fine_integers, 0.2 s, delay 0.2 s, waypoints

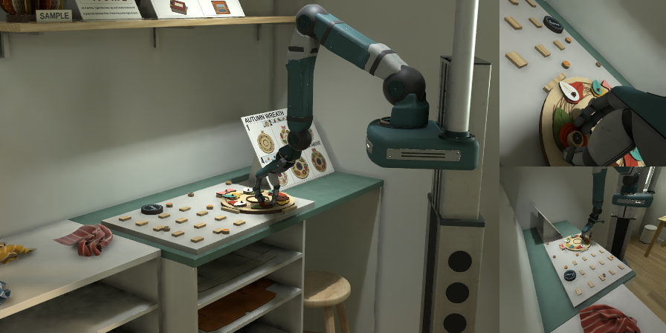R 454 -194 55, -2 4 -100, 86 -50 -3, 32, tips 16 22 124, 24 69 125, 6 68 125. Base. Camera 250 1897 676, 12 -96 -24, -99 -12 0
45372,-19382,5502,-26895,-15430,-67,3154,1591,2240,12434,2404,6939,12496,613,6847,12508,0,0,0

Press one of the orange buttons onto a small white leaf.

47462,-19247,7265,-26896,-15584,-13,3103,1551,2396,12422,2355,7026,12522,610,6942,12514,-1,-1,-2
